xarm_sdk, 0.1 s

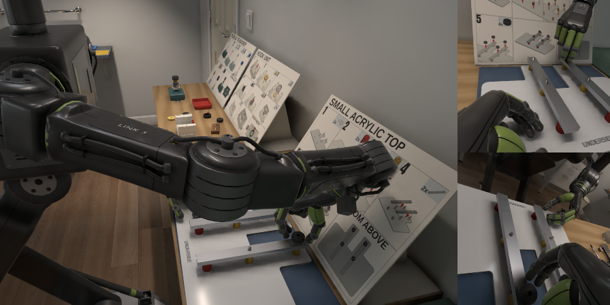R 500 -250 61, 1 4 -100, -76 65 2, 31, tips 15 24 124, 24 70 125, 6 70 125, -10 40 66, -21 39 59. L 289 -81 28, 1 -71 -70, -100 0 -1, 20, tips 15 -29 124, 24 -64 125, 7 -64 125, -10 -40 66, -21 -39 60. Base. Camera 232 -746 544, 21 86 -47, 97 -23 0
right.set_servo_cartesian([500.0, -250.4, 61.2, 179.1, 1.9, -130.6])
right.set_gripper_position(277)
right.move_thumb(14.6, 23.6, 124.1)
right.move_index(23.9, 69.9, 125.1)
right.move_middle(6.2, 69.9, 125.0)
right.move_ring(-9.7, 40.2, 66.2)
right.move_little(-21.3, 38.8, 59.1)
left.set_servo_cartesian([288.9, -80.6, 27.7, -179.3, -45.3, -90.3])
left.set_gripper_position(175)
left.move_thumb(15.2, -29.2, 124.2)
left.move_index(23.7, -64.2, 125.3)
left.move_middle(6.6, -63.6, 125.1)
left.move_ring(-9.7, -40.1, 66.5)
left.move_little(-20.7, -38.9, 59.7)
base.move(0.0, 0.0, 0.0)

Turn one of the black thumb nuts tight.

right.set_servo_cartesian([499.9, -252.3, 61.0, 179.7, 1.2, -130.4])
right.set_gripper_position(276)
right.move_thumb(14.8, 24.2, 124.1)
right.move_index(23.7, 69.4, 125.0)
right.move_middle(6.1, 69.9, 125.0)
right.move_ring(-9.8, 40.3, 65.5)
right.move_little(-21.1, 38.9, 59.2)
left.set_servo_cartesian([287.8, -81.1, 21.1, -180.4, -44.9, -89.6])
left.set_gripper_position(203)
left.move_thumb(15.2, -29.1, 123.8)
left.move_index(23.8, -63.8, 125.1)
left.move_middle(5.8, -69.6, 128.1)
left.move_ring(-9.9, -40.1, 65.9)
left.move_little(-21.2, -39.0, 59.8)
base.move(0.1, 0.0, 0.0)
